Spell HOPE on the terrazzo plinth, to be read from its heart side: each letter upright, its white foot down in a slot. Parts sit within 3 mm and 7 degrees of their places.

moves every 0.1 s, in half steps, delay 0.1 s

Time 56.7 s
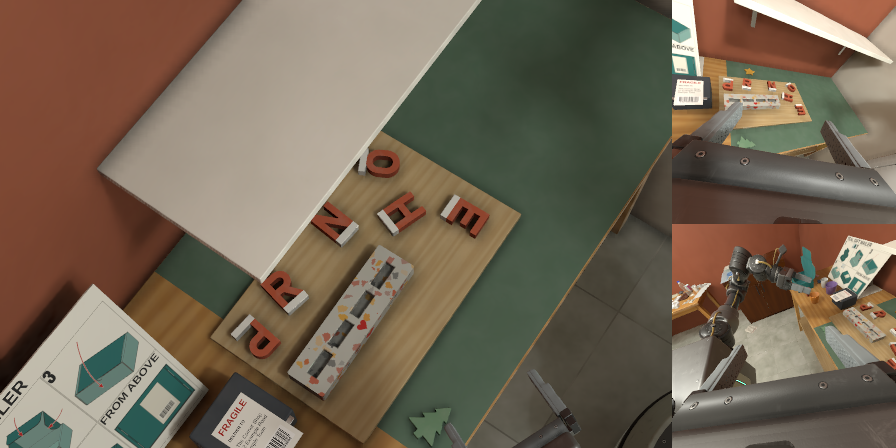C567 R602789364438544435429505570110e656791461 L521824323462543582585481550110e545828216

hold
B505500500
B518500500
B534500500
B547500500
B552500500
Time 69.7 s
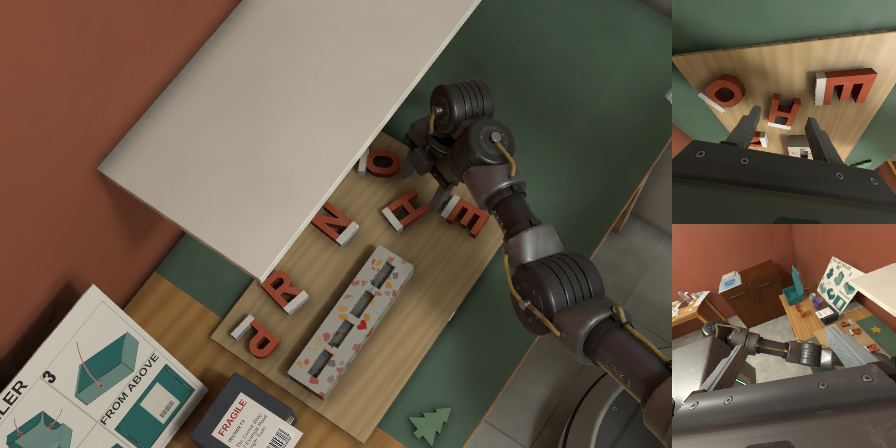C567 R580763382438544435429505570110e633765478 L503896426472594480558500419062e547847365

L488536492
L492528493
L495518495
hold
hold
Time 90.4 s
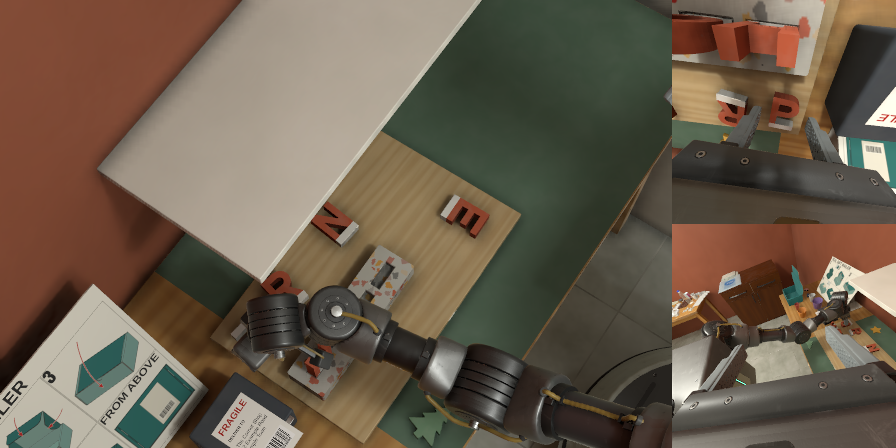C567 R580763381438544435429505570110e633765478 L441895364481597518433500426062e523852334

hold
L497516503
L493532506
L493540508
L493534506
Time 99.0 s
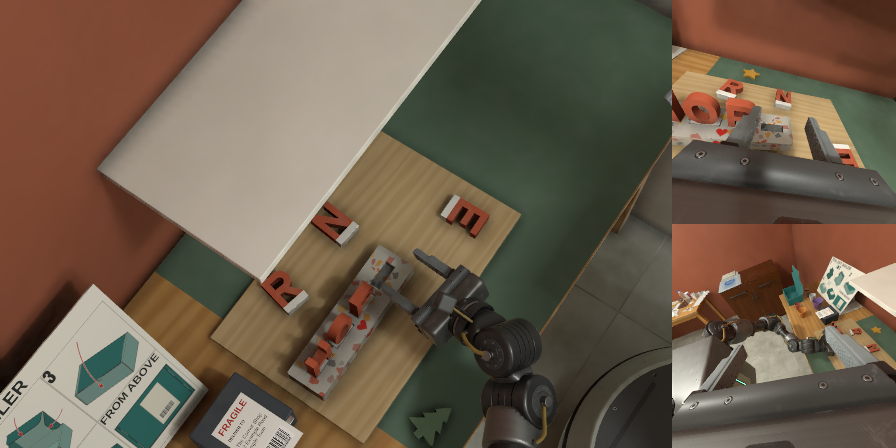C567 R580763381438544435429505570110e633765478 L496880390435535568570492571062e522861277

L530522616479496478500
L546528596470484478500
L580526554466480475500
L608526517462480469500
L614534495462484466500e630590588
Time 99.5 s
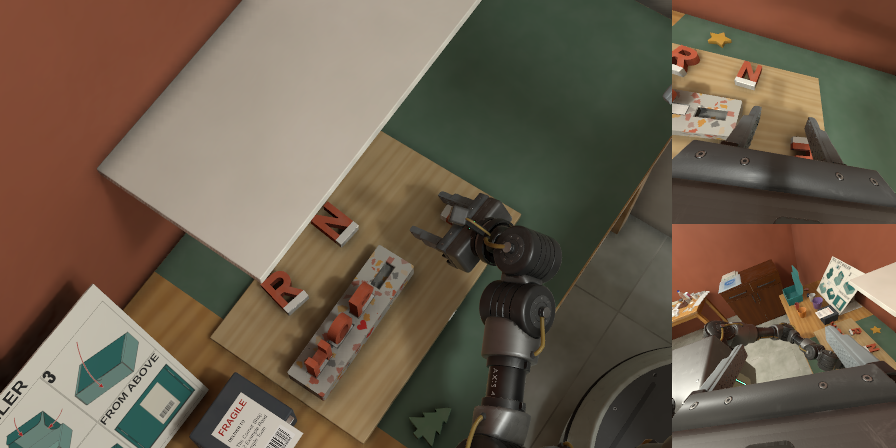C567 R580763382438544435429505570110e633765478 L509886412440560552562495578062e525866306

L606540499464490465500e623566583
L583540504471496470500e595540567
L557532506480498476500
L528518504489498486500
hold
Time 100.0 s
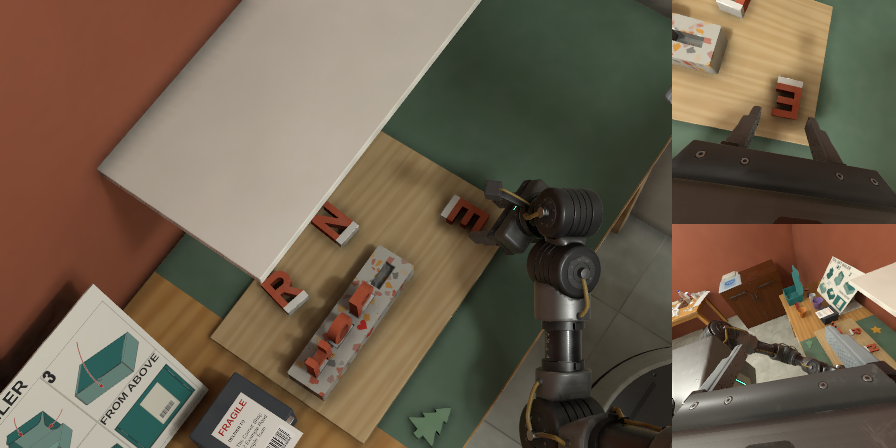C567 R580763382438544435429505570110e633765478 L530895413456584531557500582062e551881325

hold
hold
hold
L495516505
L488532509
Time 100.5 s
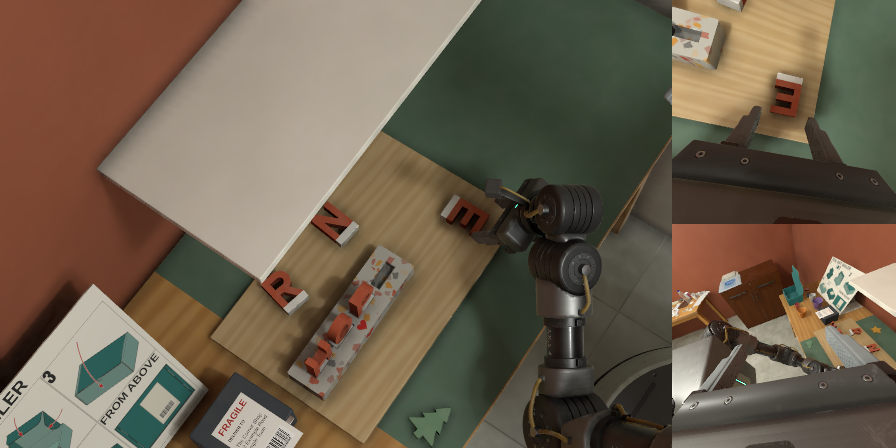C567 R580763381438544435429505570110e633765478 L530895413456585530556500583062e552881326

L482540510
L482536510
L486528509
L491520506
hold
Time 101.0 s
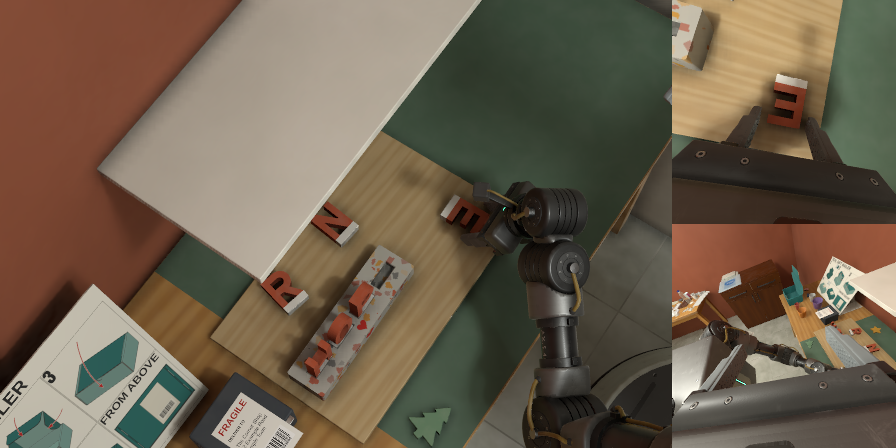C567 R580763381438544435429505570110e633765478 L526904415456585530556500583062e552881325

hold
hold
L500500500500500500468
hold
hold
hold
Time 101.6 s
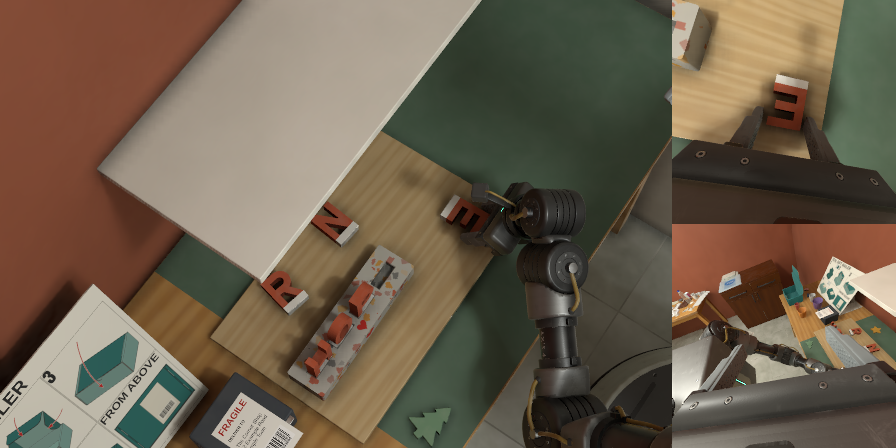C567 R580763381438544435429505570110e633765478 L526904416456585530556500583049e552881325

hold
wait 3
L502492500
L503482497
L507470496
L509464494502498500500
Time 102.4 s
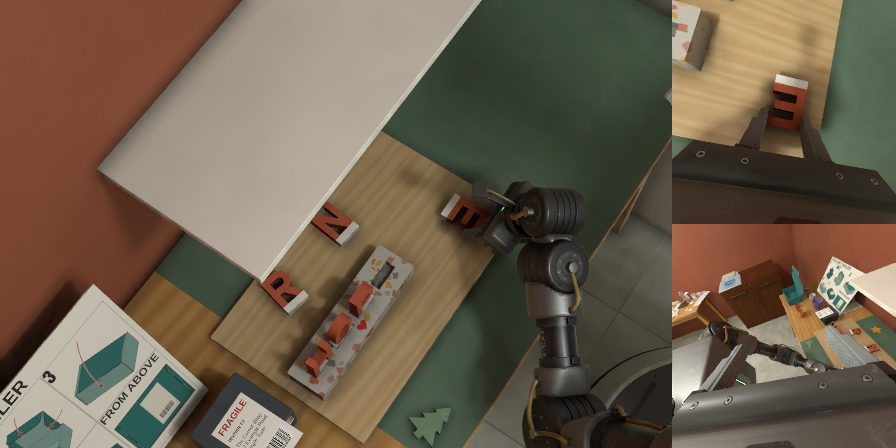C567 R580763381438544435429505570110e633765478 L526903415456585530556500583043e552881326

L505464495511486493500
L498468492520472489500
L489470488529458483500
L480468484533450482500
L472468484536448480500
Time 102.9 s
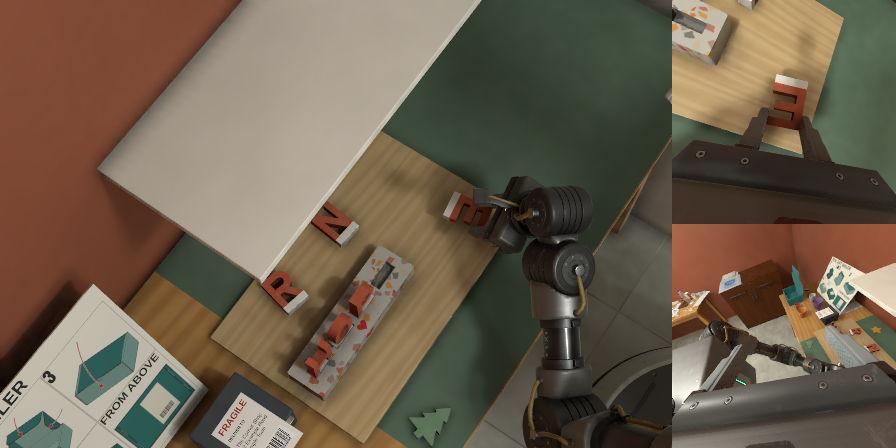C567 R580763382438544435429505570110e633765478 L526894414457584533541486590043e552881325

L466468485539448481500
L462472486539446481500
L458472487539448481500
L453474490539450481500
L452478494541450481500
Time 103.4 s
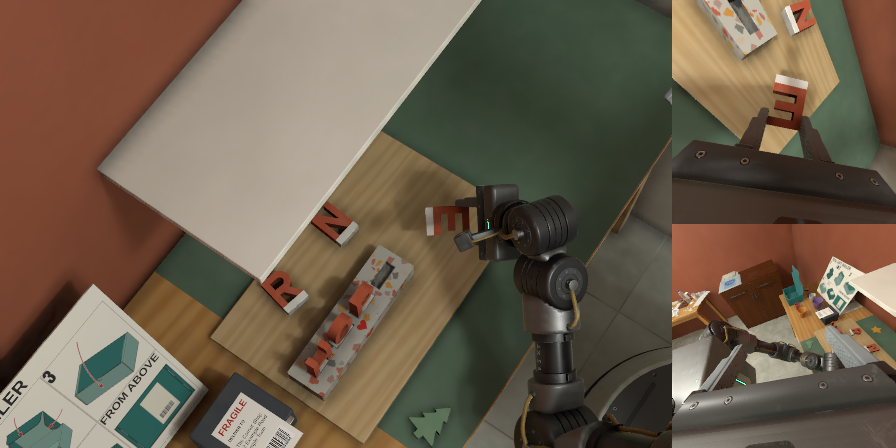C567 R580763381438544435429505570110e633765478 L519887410454580539497455589043e549881321

L447478502543450482500
L444480504545452482500
L440480507547454481500
L441484511548456483500
L443486509548456483500e536510525
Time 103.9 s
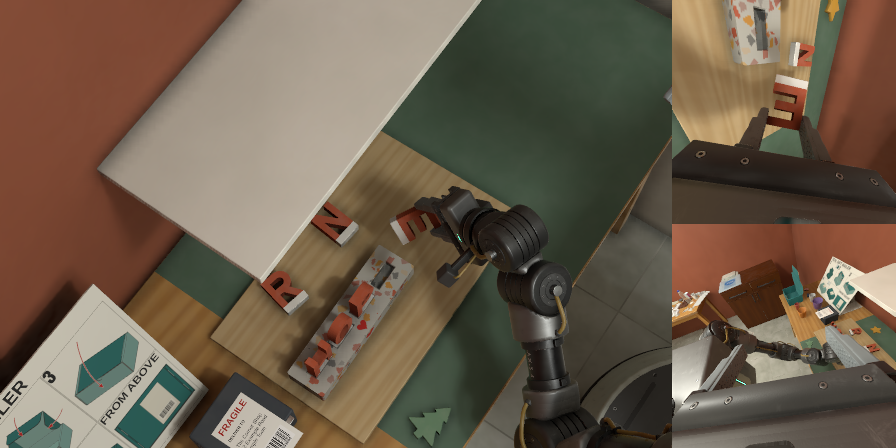C567 R580763381438544435429505570110e633765478 L504881410449571548451429551043e550882320

L446488504548456485500
L454490496550456485500
L461492488550456485500
L470492478552456484500
L481492469549458483500e565516514
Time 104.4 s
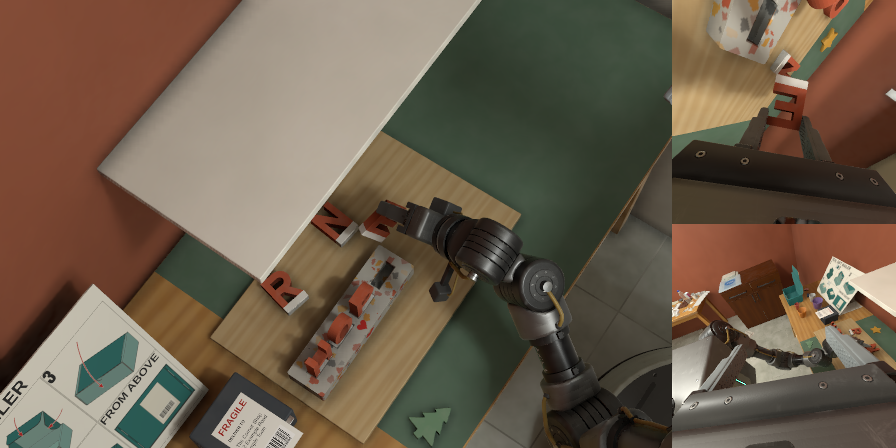C567 R580763382438544435429505570110e633765478 L491879410438557554431428496043e562885326

L487490460549458481500
L492490455551458479500e551512501
L494490454548460477500e533510491
L496494456547462473500e518508488
L497500460544464466500e507504496
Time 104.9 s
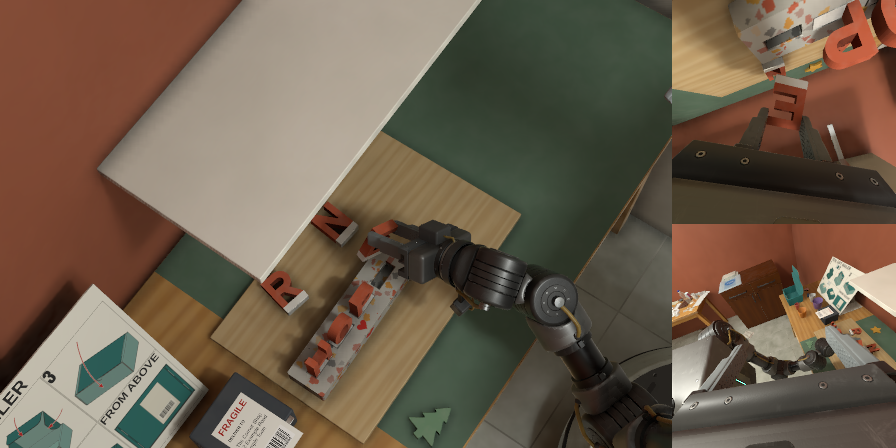C567 R580763382438544435429505570110e633765478 L488876400427545552431455443043e575889328

L498506464538468461500e496500499
L501508475531476462500e488496501
L500512484522484469500e493496506
L500522492512492481500e509502504
L502528498e512508489
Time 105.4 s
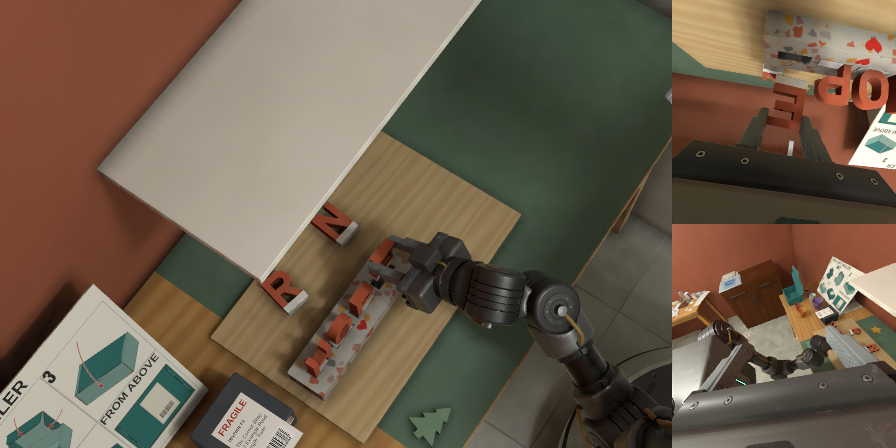C567 R580763381438544435429505570110e633765478 L487878392429552548442497419043e575889327

L502526500e505508476
L500516500e499506478
L500510500e499504488
L502504500e501502496
Le500500498
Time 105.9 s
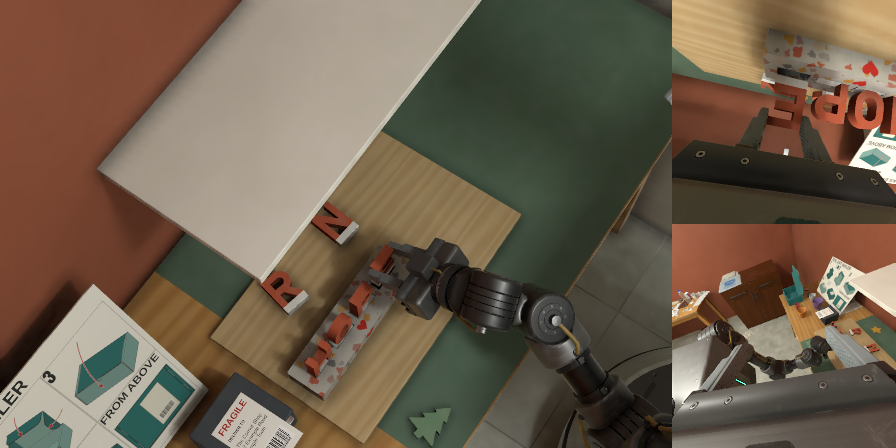C567 R580763381438544435429505570110e633765478 L487883392430553549443500418043e576890324

hold
hold
L500502498
L498506498
L498510500
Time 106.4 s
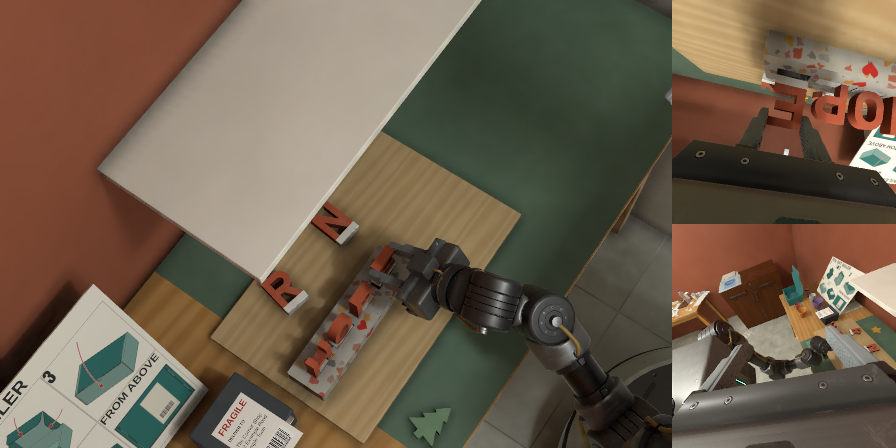C567 R580763381438544435429505570110e633765478 L488883392430553549443500418043e577890323

L498510500
L500510500
L500512500
L500512500
L502512500
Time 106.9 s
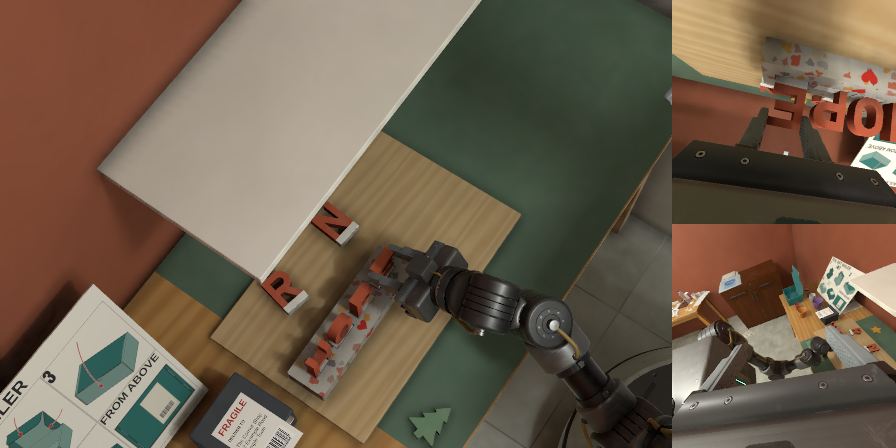C567 R580763381438544435429505570110e633765478 L487886392430553549443500418043e578891323

L502510500
hold
hold
L500500500500500498510
L500500500500500498505
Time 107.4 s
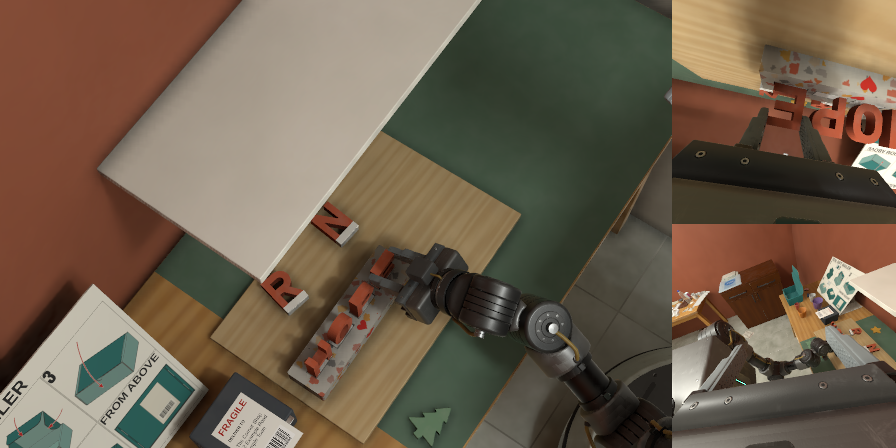C567 R580763381438544435429505570110e633765478 L487888392430553549443500418043e579891322

hold
hold
hold
hold
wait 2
L505492495
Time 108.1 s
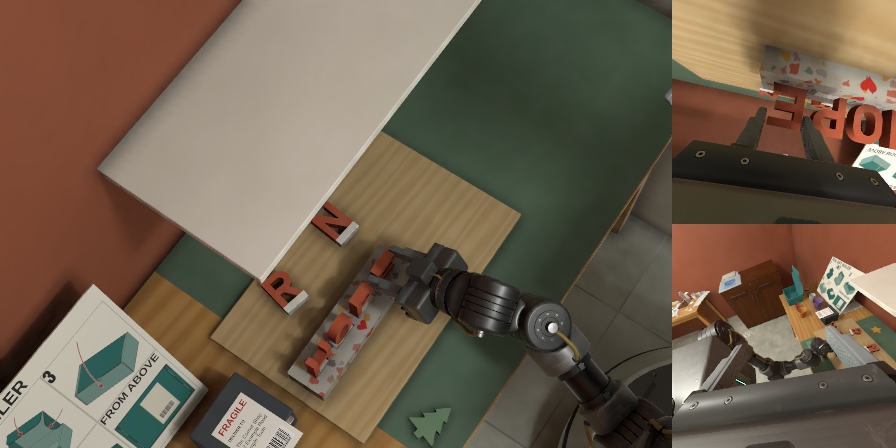C567 R580763381438544435429505570110e633765478 L487888392431553549443500418048e579891323

L514482489
L521472483
L523468483500500502500
L506466490504500507500
L482466502507502511540
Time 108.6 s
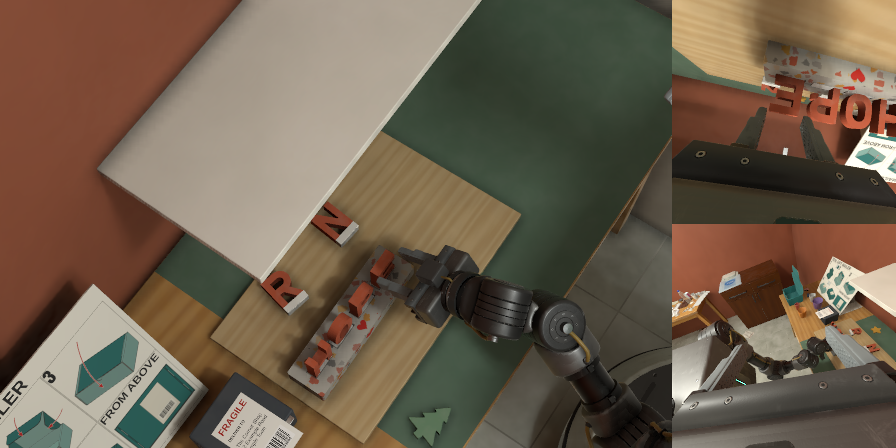C567 R580763381438544435429505570110e633765478 L491882389430552549443500418048e578892321

L444466517506506509540
L417462523501508504540
L423454503490512492540
L450446470484512481535
L491438430484508481500
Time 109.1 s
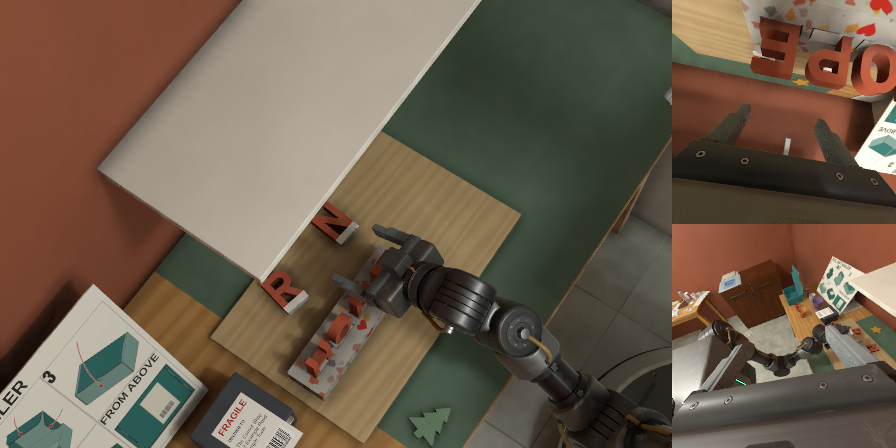C567 R580763382438544435429505570110e633765478 L476872390433552553437498422097e569888325

L516438404489504486500
L513444393496496493500
L496456400504488499500
L486470427510484508500
L487484458511486512500
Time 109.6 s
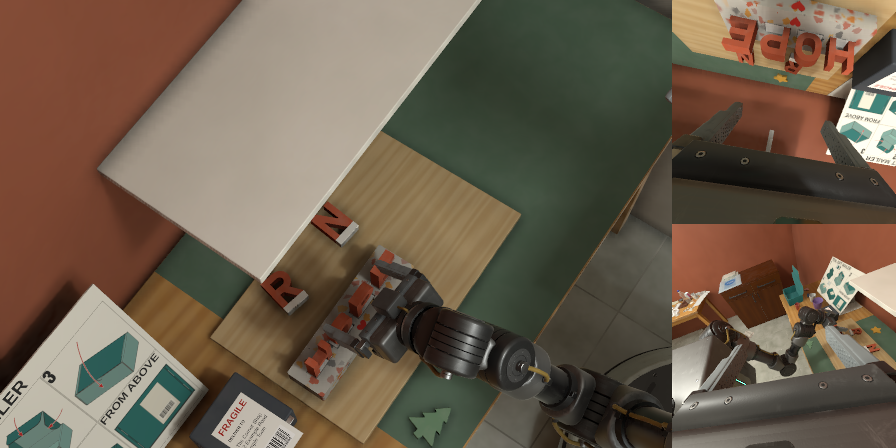C567 R580763381438544435429505570110e633765478 L477859367436559549439500421110e564883333

L492494483508492508500
hold
L500498498
hold
hold
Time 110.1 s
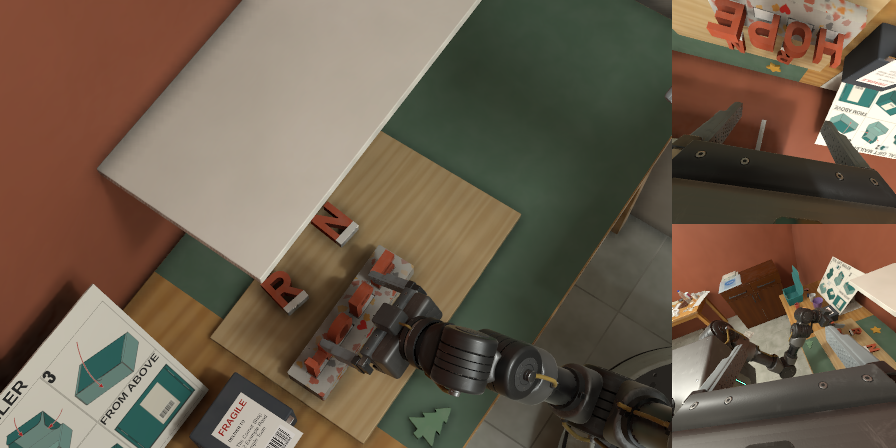C567 R580763382438544435429505570110e633765478 L476857364431554549443501418110e567884335

hold
hold
hold
hold
hold
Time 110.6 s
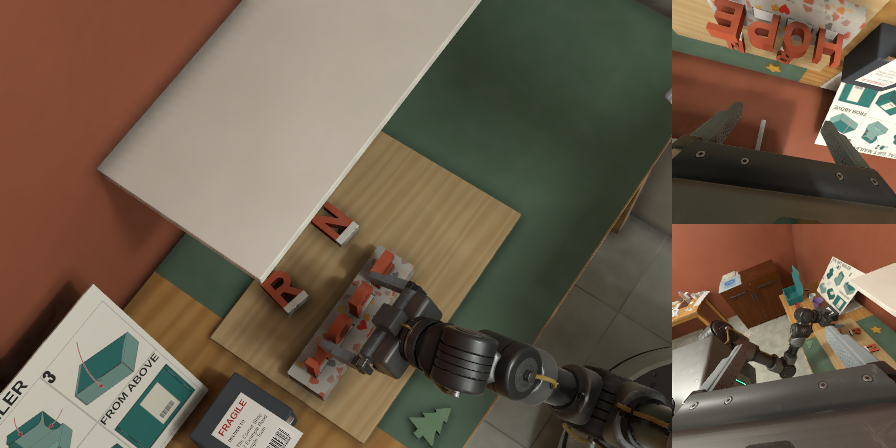C567 R580763382438544435429505570110e633765478 L476857363431554549443500418110e567884334

hold
hold
hold
hold
hold
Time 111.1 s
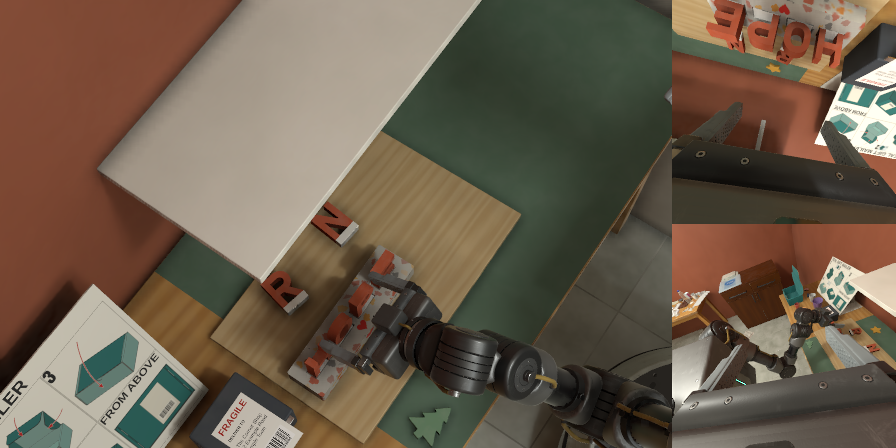C567 R580763381438544435429505570110e633765478 L476857363431554549443500418110e567884334

done
